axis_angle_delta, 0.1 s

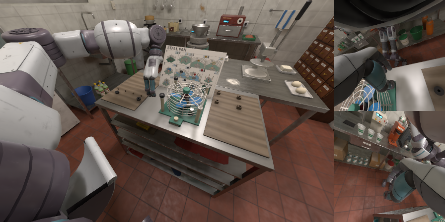R 620 -439 284, 0 0 -100, -100 9 0, 36, tips 21 30 153, 30 86 155, 6 86 155. L 520 474 148, 0 -1 -100, 76 65 0, 39, tips 21 -28 153, 30 -88 155, 6 -87 154. Base. Head 45 45. Camera 215 57 496, 50 50 -70, 71 -71 0

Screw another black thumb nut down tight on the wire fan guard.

right position: 0.0 0.0 0.0; rotation: -0.98 0.19 0.10 0.1; gripper: 3.6; thumb: -0.1 0.0 0.0; index: 0.0 0.0 0.0; middle: 0.0 0.0 0.0
left position: -1.0 4.7 -2.1; rotation: 0.00 0.00 1.00 8.0; gripper: 3.9; thumb: 0.0 0.0 0.0; index: 0.0 0.0 0.0; middle: 0.0 0.0 0.0
base: 0.0 0.0 0.0
head: -0.1 0.0
